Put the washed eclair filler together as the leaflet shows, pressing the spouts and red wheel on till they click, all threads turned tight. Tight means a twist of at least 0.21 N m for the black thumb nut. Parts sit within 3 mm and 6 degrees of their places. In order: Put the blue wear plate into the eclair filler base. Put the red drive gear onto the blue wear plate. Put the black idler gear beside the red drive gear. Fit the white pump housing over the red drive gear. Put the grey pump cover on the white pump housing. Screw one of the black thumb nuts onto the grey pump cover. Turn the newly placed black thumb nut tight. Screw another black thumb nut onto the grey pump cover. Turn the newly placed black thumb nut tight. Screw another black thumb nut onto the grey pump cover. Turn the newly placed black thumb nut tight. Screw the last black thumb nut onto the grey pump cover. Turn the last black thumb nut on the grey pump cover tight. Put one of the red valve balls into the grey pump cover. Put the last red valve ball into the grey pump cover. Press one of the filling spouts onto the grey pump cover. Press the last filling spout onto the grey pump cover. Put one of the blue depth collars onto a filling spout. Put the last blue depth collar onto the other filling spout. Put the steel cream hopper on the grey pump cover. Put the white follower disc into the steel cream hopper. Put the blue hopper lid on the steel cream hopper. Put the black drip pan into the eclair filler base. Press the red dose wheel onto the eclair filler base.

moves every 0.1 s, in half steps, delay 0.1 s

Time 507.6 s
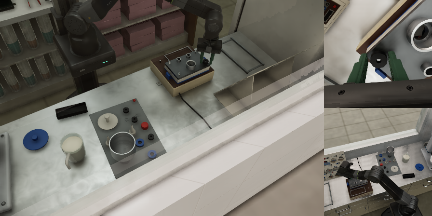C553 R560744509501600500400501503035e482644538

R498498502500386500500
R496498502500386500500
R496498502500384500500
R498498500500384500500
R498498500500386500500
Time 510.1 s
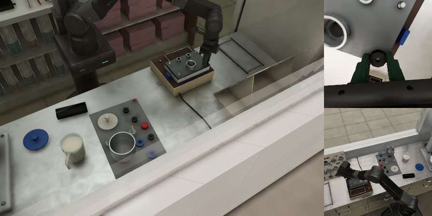C553 R560744509500600500552500585027e482644538

R496498500500530500500
R496498500500578500500
R496498500500606500500
R496498502500614500500
R496498502500616500500
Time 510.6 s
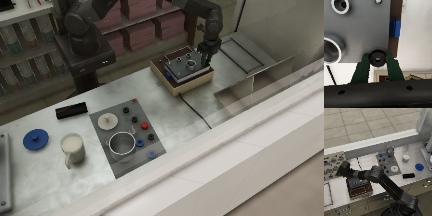C553 R560744509500600500586500551027e482644538

R496498502502614500500
R496498502502614500500
R496498502500616500500
R496498502500616500500
R498498502500616500500
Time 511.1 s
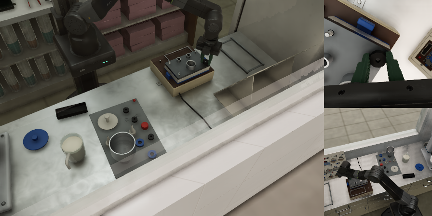C553 R560744509501600501591500458026e481644538

R498498502500614500500
R498498504502614500500
R498498504502616500500
R498498504502616500500
R500498502502616500500
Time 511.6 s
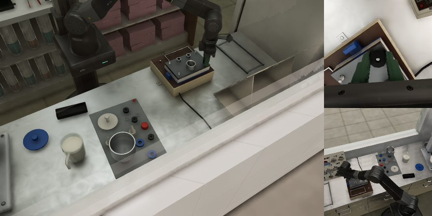C553 R559744509501600500494500400026e481644539

R500498502502616500500
R500498502502614498500
R500498502502614498500
R500498502502616498500
R500498502502616498500
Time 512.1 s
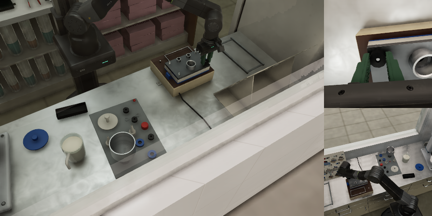C553 R559744509500600499414500449026e482644539

R500498500502614498500
R500498500500614498500
R500498500500616498500
R500498500500616498500
R500498500500616498500
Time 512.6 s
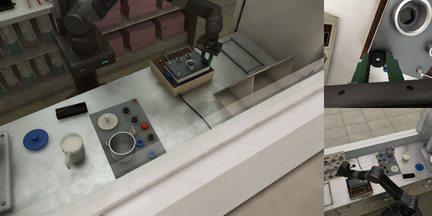C553 R560745509499600500421500562026e482644539

R500498500500616498500
R500498500500586498500
R500498500500538498500
hold
hold
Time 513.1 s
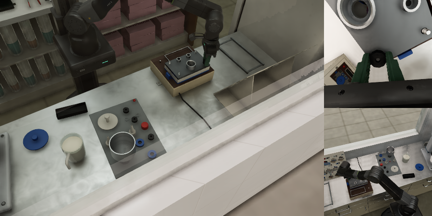C553 R560745509499600500492500600026e482645539

R500498500500500498510
R500498500498500498509
hold
hold
hold
hold
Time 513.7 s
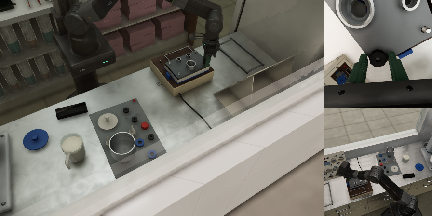C553 R560745509500600500493500600035e482644539

R496496500500488500500
R496498500500448500500
R498498500500410500500
R498498502500392500500
R498498502500388500500
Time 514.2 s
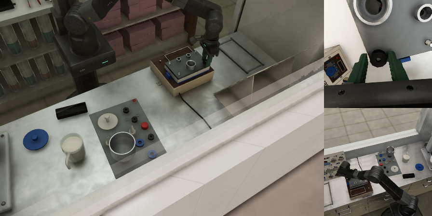C553 R560745509500600500457500590035e482644539

R496498502500388498500
R496498502500390498500
R496498502500390500500
R498498500500390500500
R498498500500390500500
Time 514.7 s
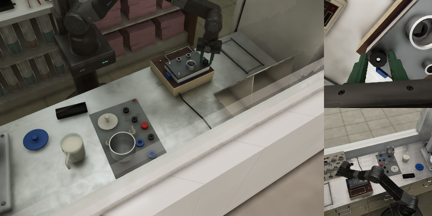C553 R560745510501600500400501508035e482644539

R496498500498388500500
R496498502498388500500
R496498502500390500500
R498498500500390500500
R498498500500390500500
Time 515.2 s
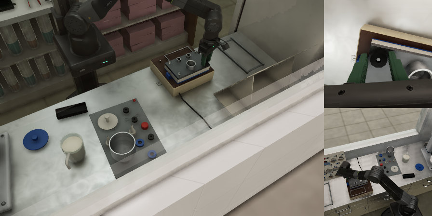C553 R560745510501600500443501418035e482644539

R498498500498390500500
R496498500498388500500
R496498502500388500500
R498498502500400500500
R498498500500440500500
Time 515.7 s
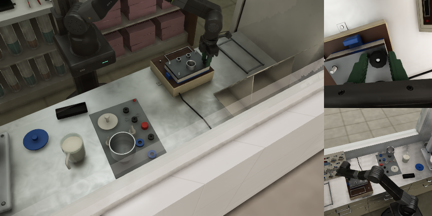C553 R560745509500600500533500406035e482644539

hold
hold
R498498500500500498465
hold
hold
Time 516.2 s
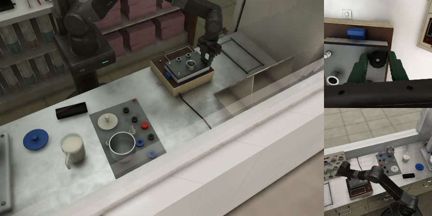C553 R560745509501600500565500424035e482644538

hold
hold
hold
hold
R498498500498528500500
R498498500500572500500
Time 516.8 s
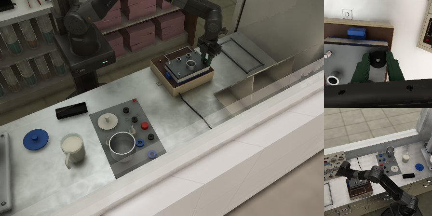C553 R560745510501600501565500424027e482644538

R498498500500598500500
R498498500500606500500
R498498500500606500500
R498498500500606500500
R498498500500606500500
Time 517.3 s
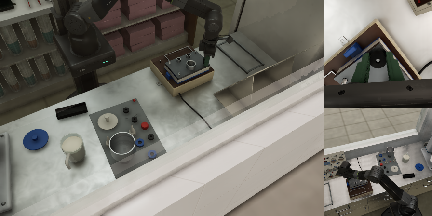C553 R560745509501600500496500400027e482644539

R498498500500606498500
R498498500500606498500
R498498500500608500500
R498498500500608500500
R498498500500606498500
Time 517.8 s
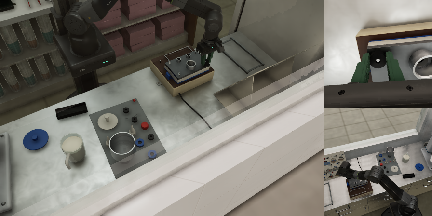C553 R560745509500600500409500459027e482644539

R498498500500594498500
R498498500500574498500
R500498500500562498500
R500498500500560498500
R500498500500560498500
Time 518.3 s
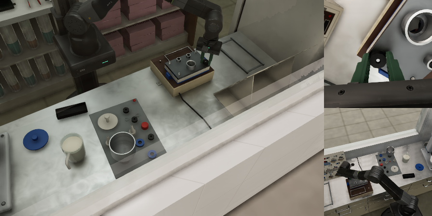C553 R559745509500600500407500536027e482644539

R500498500500560498500
R500498500500544498500
R500498500500522498500
hold
hold
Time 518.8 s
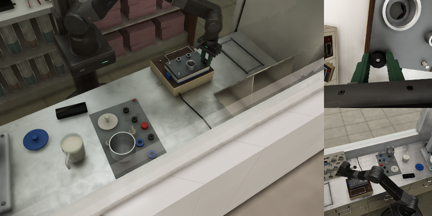C553 R559745509500600500429500570027e482644539

R498498500500500500500
hold
hold
hold
R498498500500500500512
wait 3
R496496500
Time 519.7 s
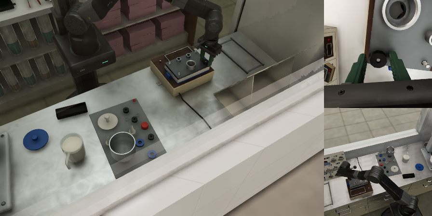C553 R560745509500600500429500571039e482644539

R496474500498502498500
R496448500
R482432493500492500500
R461432479500482502500
R427452459500468500500
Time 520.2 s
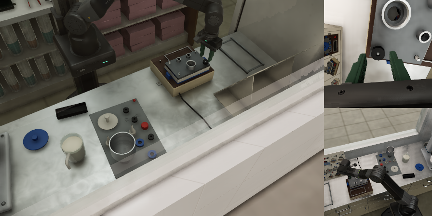C553 R557734508500600499427501568039e478640539

R398476442500454500500
R385494431500448500500
R383504431500446500500
R383512433500446502500
R383518433500446502500
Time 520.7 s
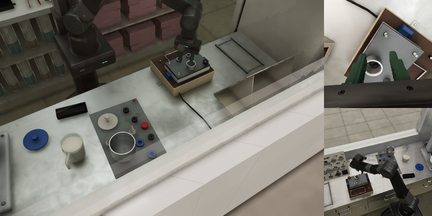C553 R529730491501600500405501530039e461627533

R383522431500446502500
R383524431500446500500
R383528433500446500500
R385532433498448502500
R387536434498448502500
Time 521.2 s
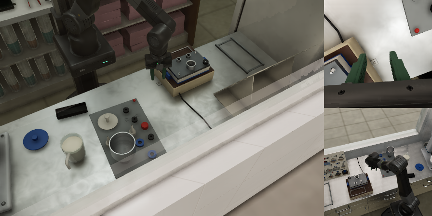C553 R498738472501600500402501480039e447622525

R386540435498448502500
R390546436500448500500
R398550440500452500500
R419552452498462502500
R446550470498474502500
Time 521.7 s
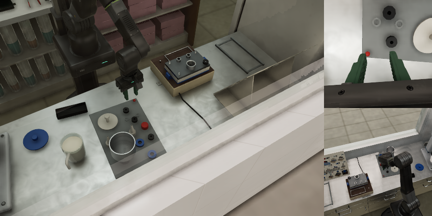C553 R472749457501600501419501441039e440623512

R475530486
R490510495
hold
R500498502
hold
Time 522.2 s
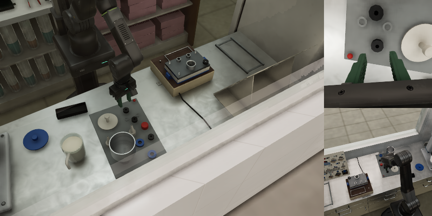C553 R464756452500600500427500432039e440626506

R500498502500498500500
R500508502
R502524502
R502542502
R500556502
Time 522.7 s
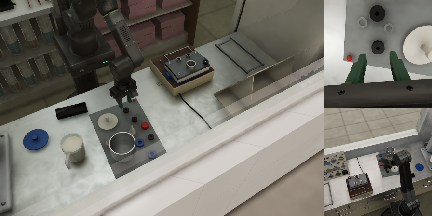C553 R465759452500600500427500431039e441627505

R500554502
R500540502
R500524502
R498510502
hold
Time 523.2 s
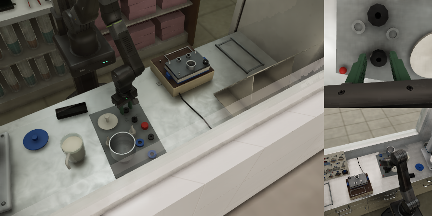C553 R465771453500600500427500431039e447633499

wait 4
R500500502
R502500502
hold
hold
hold
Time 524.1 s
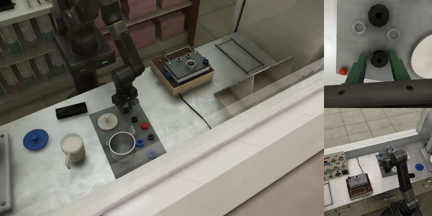C553 R465771453500600500427500431039e447633498

R498498500500500502461
hold
hold
hold
hold
hold
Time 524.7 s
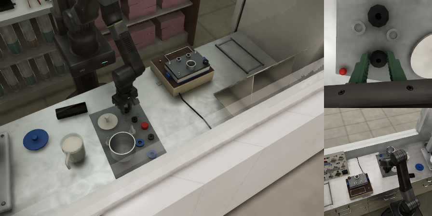C553 R465771452499600500427500431031e447634498

R500488502
R500466502
R507440511500490498500
R522418530500470500500
R541414549500450500500
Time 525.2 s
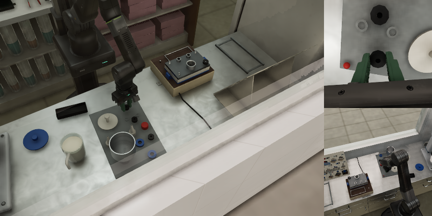C553 R466764453500600500429500429026e445630503

R556426562500436500500
R561442569502428500500
R563456571502424500500
R565464571502424500500
R565470571502424500500
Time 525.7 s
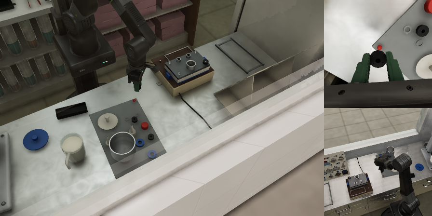C553 R480746469500600500482500402026e442620521

R563474573502424498500
R561478573502424498500
R561482571500424500500
R563484571500424500500
R563488571502424498500
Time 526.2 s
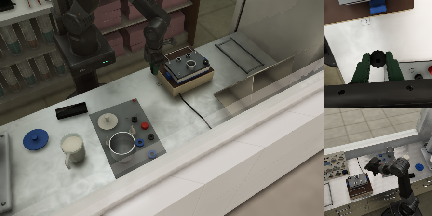C553 R498739489499600500552500414026e445619532

R561492569502426498500
R554500562502434500500
R541508549502448500500
R526510530500466498500
R511506513500486498500
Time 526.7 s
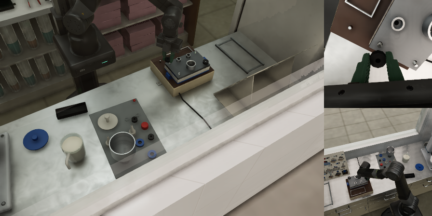C553 R514738506498600500593502462026e451621539

hold
hold
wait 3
R496498500
R494498500
hold
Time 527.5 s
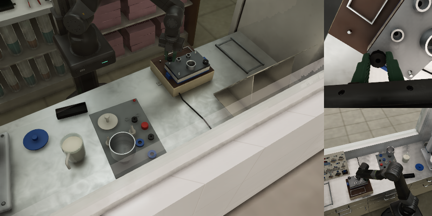C553 R515739508499600500595501468026e452621539

hold
R498498500
hold
R498502500
R498506502
R498508502
R498508500
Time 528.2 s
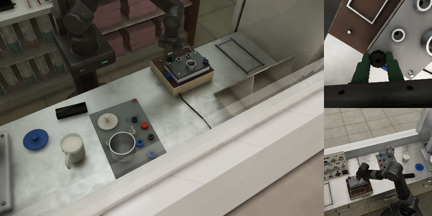C553 R515740508499600500595501468026e453621539

R498510500
R498510500
R498508500
R498506500
R498504500
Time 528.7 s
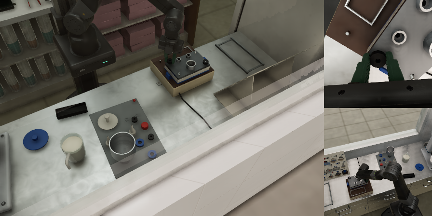C553 R515743508499600500595501468026e454622539

R498498500
hold
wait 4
R498498500500548500500
R498498500500596500500
R498498500500614500500
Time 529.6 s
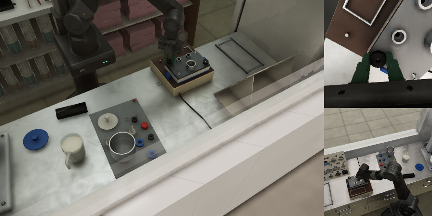C553 R515743508499600500593501464026e454622539

R498498498500616500500
R498498498500616500500
R498498498500616500500
R498498498500616500500
R498498498500616500500
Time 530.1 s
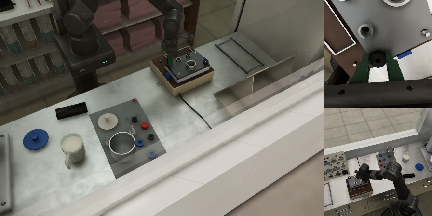C553 R515743507500600501513501401026e454622539

R496498498500616500500
R496498498500616500500
R496498498500616500500
R496500498500616500500
R496500498500616500500
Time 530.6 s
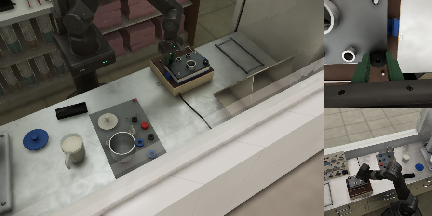C553 R515743507501600501412501453026e454622539

R496500500500616500500
R496500500500616500500
R496500500500616500500
R496500500500618500500
R496500500500618500500
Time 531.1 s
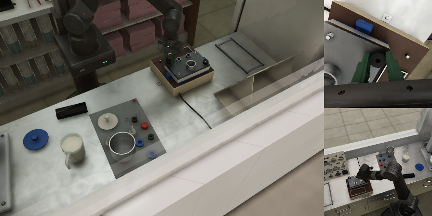C553 R515743507501600500418501557026e454622539

R496500502500616500500
R496500502500608500500
R496500502500568500500
hold
hold
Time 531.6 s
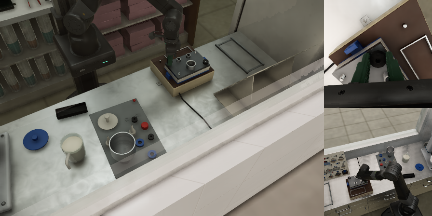C553 R515743507500600499498501600026e454622539

hold
R496500500500500500510
R496500500500500500509
hold
hold
hold
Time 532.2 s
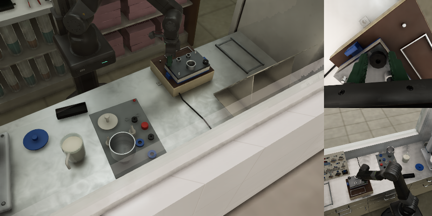C553 R515744507500600499500501600035e454622539

hold
R498498500500474500500
R498498500500428500500
R498498500500396500500
R498498500500386500500
R498498500500384500500
